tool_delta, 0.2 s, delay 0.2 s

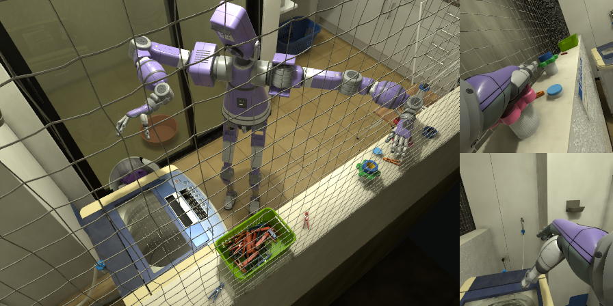R -423 1011 890, -17 68 -72, -91 -39 -15, 96, tips 15 -12 123, 21 106 124, 4 106 125, -13 107 122. L 684 1145 905, -31 87 -38, 31 47 83, 30, tips 56 -103 75, 27 -143 97, 4 -154 102, -17 -144 97. Base. Camera 2300, -2 79 62, 100 2 0

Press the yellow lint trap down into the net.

R501499500500500500500 L497509516499500499499t500501500i500500499m500500499r500500500 B500500500
